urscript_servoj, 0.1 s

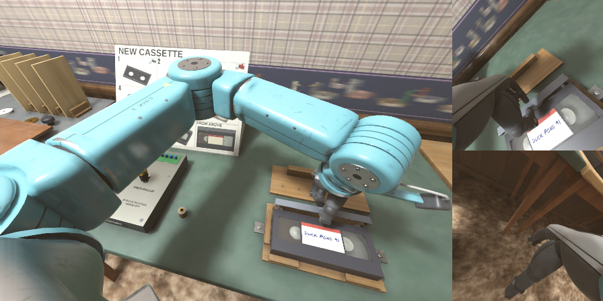R joints -34 39 30 144 40 -72 17, 300 -366 602, -28 0 -96, 96 0 -28, 96, tips 15 -12 123, 21 106 124, 4 106 125. L joints 116 22 -92 112 74 -100 120, 525 62 781, -19 -13 -97, -83 -51 23, 5, tips 17 -33 106, 18 -60 108, 6 -45 63. Torso joints 83. Base. Head 44 41. Camera 241 59 1137, 54 52 -66, 70 -72 0
servoj([-0.5864, 0.6793, 0.5162, 2.5089, 0.7020, -1.2610, 0.2957]) # right
rq_move(0) # right
set_thumb([0.015, -0.012, 0.123]) # right
set_index([0.021, 0.106, 0.124]) # right
set_middle([0.004, 0.106, 0.125]) # right
servoj([2.0307, 0.3807, -1.5984, 1.9612, 1.2832, -1.7499, 2.1023]) # left
rq_move(243) # left
set_thumb([0.017, -0.033, 0.106]) # left
set_index([0.018, -0.060, 0.108]) # left
set_middle([0.006, -0.045, 0.063]) # left
set_torso([0.083])
set_base([0.000, 0.000, 0.0000])
set_head([0.7728, 0.7226])

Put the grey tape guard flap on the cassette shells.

servoj([2.0205, 0.3810, -1.6102, 1.9717, 1.2581, -1.7435, 2.1160]) # left
rq_move(255) # left
set_thumb([0.018, -0.037, 0.104]) # left
set_index([0.018, -0.056, 0.106]) # left
set_middle([0.007, -0.045, 0.063]) # left
set_base([0.000, 0.000, 0.0001])
set_head([0.7710, 0.7231])
